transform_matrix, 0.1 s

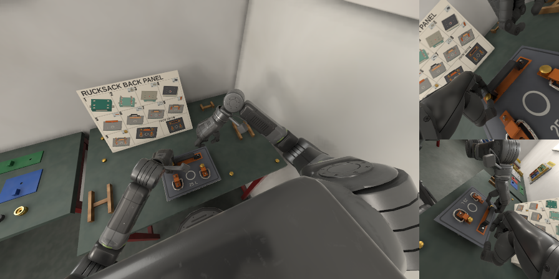R 362 -149 957, 0 0 -100, 2 100 0, 15, tips 17 26 106, 17 68 108, 6 43 74, -10 40 66, -22 39 60. L 364 23 890, 3 -2 -100, -95 32 -3, 6, tips 18 -32 106, 18 -60 108, 6 -44 66, -10 -42 59, -21 -41 54. Base. Head -23 55. Camera 58 -29 1465, 53 -22 -82, -39 -92 0
right matrix: -1.000 0.017 0.000 0.362 0.017 1.000 0.004 -0.149 0.000 0.004 -1.000 0.957; gripper: 0.015; thumb: 0.017 0.026 0.106; index: 0.017 0.068 0.108; middle: 0.006 0.043 0.074; ring: -0.010 0.040 0.066; little: -0.022 0.039 0.060
left matrix: -0.319 -0.947 0.029 0.364 -0.948 0.318 -0.022 0.023 0.012 -0.035 -0.999 0.890; gripper: 0.006; thumb: 0.018 -0.032 0.106; index: 0.018 -0.060 0.108; middle: 0.006 -0.044 0.066; ring: -0.010 -0.042 0.059; little: -0.021 -0.041 0.054
base: 0.000 0.000 0.000
head: -0.399 0.959

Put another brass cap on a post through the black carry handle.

right matrix: -1.000 0.017 0.000 0.362 0.017 1.000 0.005 -0.148 0.000 0.005 -1.000 0.957; middle: 0.006 0.044 0.074; ring: -0.010 0.041 0.066; little: -0.022 0.040 0.060
left matrix: -0.319 -0.947 0.030 0.364 -0.948 0.318 -0.022 0.023 0.012 -0.035 -0.999 0.890; gripper: 0.005; thumb: 0.017 -0.032 0.106; index: 0.018 -0.059 0.108; ring: -0.011 -0.042 0.059
